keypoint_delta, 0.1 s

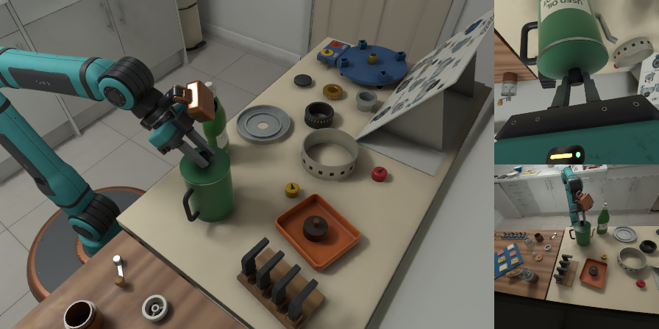R -121 579 546, 62 75 -23, 35 0 94, 25. Base. Camera 765, -3 74 67, 100 5 0

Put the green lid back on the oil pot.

R500500500492500479509500523
